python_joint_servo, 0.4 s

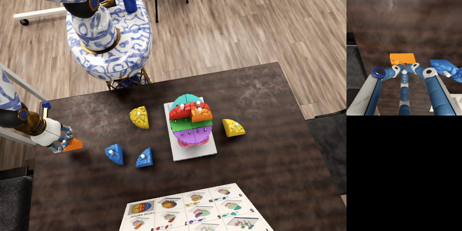R joints 39 35 9 117 -11 28 -77, 406 -219 870, 0 -1 -100, 58 81 -1, 7, tips 0 -10 146, 9 5 146, -12 8 146. Torso joints 573. Base. Camera 709 137 1566, -38 8 -92, 27 96 -3
arm.servo_j([0.685, 0.610, 0.150, 2.043, -0.195, 0.494, -1.340])
arm.gripper.move(0.007)
arm.move_thumb(0.000, -0.010, 0.146)
arm.move_index(0.009, 0.005, 0.146)
arm.move_middle(-0.012, 0.008, 0.146)
torso.move(0.573)
base.move(0.000, 0.000, 0.000)

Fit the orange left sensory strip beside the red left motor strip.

arm.servo_j([0.463, 0.432, 0.186, 2.145, -0.155, 0.574, -1.113])
arm.gripper.move(0.000)
arm.move_thumb(0.000, 0.006, 0.137)
arm.move_index(-0.009, -0.005, 0.134)
arm.move_middle(0.009, -0.005, 0.132)
